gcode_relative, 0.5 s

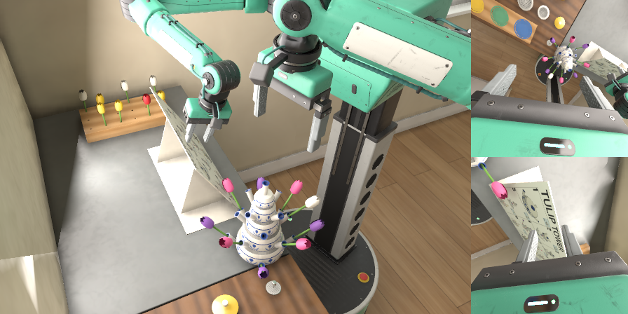R 459 -174 1118, 18 -25 -95, 89 -37 27, 42. L 541 179 1419, 1 -1 -100, 0 -100 1, 110. Base. Camera 980 517 1862, -50 -52 -69, -73 68 2

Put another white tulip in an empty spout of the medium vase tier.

T1 G91 G1 X27.9 Y-84.9 Z-1.9 A3.4 B-5.3 C-19.4 S41.6
T2 G91 G1 X-0.1 Y-0.5 Z0.1
